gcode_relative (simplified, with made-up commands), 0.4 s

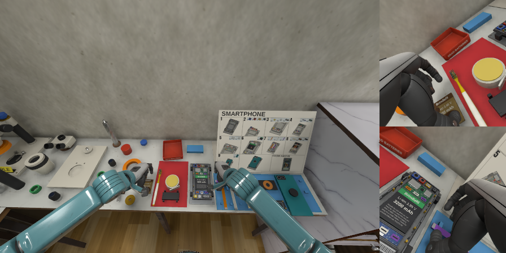R 424 -105 43, 0 13 -99, 100 1 0, 27, tips 16 18 108, 16 75 109, 6 43 74. L 401 180 56, 0 -19 -98, -100 0 0, 42, tips 15 -8 118, 15 -86 119, 6 -45 69. Base. Camera 130 3 646, 72 2 -70, 3 -100 0

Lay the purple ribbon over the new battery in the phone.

T1 G91 G1 X3.5 Y-29.0 Z-22.7 A-5.6 B-0.2 C0.0 S9.2
T1 M100 (thumb) 0.9 7.1 -0.6
T1 M100 (index) 1.4 -7.0 -0.9
T2 G91 G1 X-2.2 Y-44.7 Z19.0 A9.2 B-0.7 C0.0 S47.9
T2 M100 (thumb) 0.9 3.9 4.8
T2 M100 (index) 0.0 -2.4 2.8
T2 M100 (middle) 0.0 1.0 2.7
